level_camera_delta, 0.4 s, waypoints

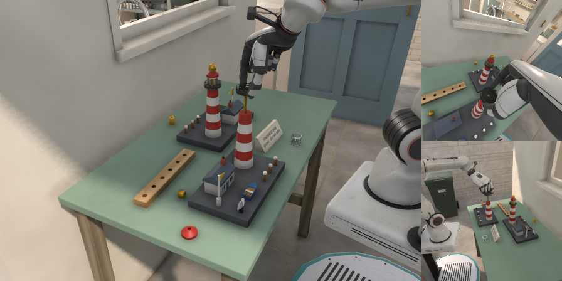R 96 377 922, -25 97 -5, -21 0 98, 32, tips 21 31 176, 21 104 177, 9 64 89, -14 61 80, -31 59 72. Base. Camera 666, -1 51 86, 100 2 0

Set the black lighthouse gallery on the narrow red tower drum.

R500535500501500499485t501512498i501488498m500500500r500500500l501500500 B500501500
